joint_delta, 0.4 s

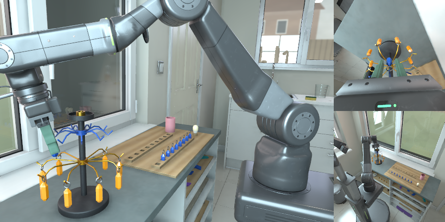R joints -37 56 47 -4 91 -14, 599 305 177, -16 -20 -97, 78 -63 0, 32. Torso joints 489. Base. Camera 153 710 381, 34 -92 -19, -93 -36 3

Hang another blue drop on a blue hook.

R498503466500531500500 B500500500
